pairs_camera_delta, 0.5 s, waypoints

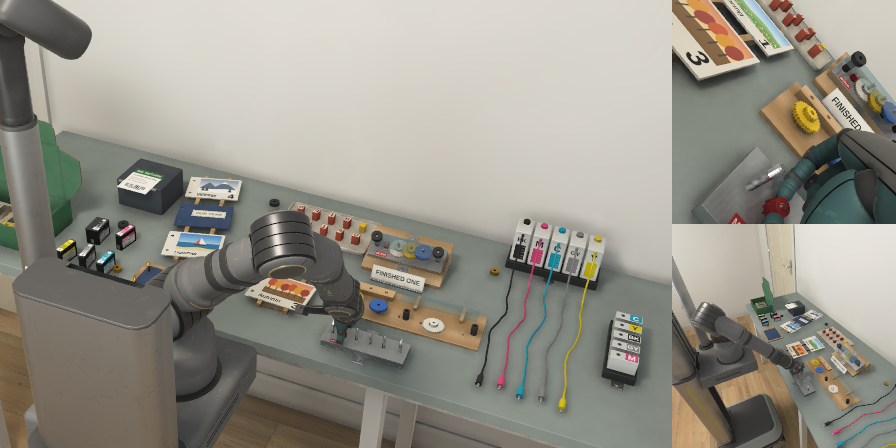R 18 224 1718, -6 82 57, 29 -53 80, 5, tips 15 25 90, 16 49 92, 5 37 54. Base. Camera 1166, 7 -82 -56

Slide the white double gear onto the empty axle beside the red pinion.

position x=+3 y=-14 z=-9 grip=+8 thumb thumb_x=-1 thumb_y=-5 thumb_z=+0 index index_x=-2 index_y=+8 index_z=+0 middle middle_x=+0 middle_y=+0 middle_z=+8 | base forward=+0 left=+0 turn_left=+0.0
